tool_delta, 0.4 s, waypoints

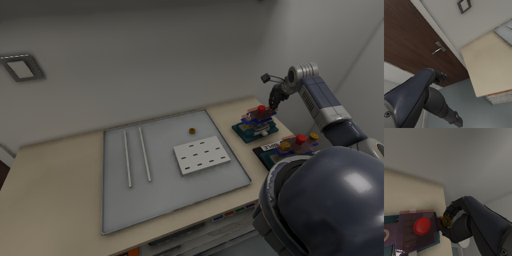R 362 473 634, 1 100 0, 21 0 98, 21, tips 14 30 123, 24 66 125, 6 64 125, -9 40 61, -20 39 55. L -562 254 -59, 0 100 0, 56 0 -83, 96, tips 15 12 123, 21 -106 124, 4 -106 125, -13 -107 122, -28 -104 102. Base. Head -34 44. Camera 601, 0 70 72, 100 0 0

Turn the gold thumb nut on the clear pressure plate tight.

R501501500500500593485t504518495i499489497m500491497r499500497l500500498 L500500500500500500500 B500500500
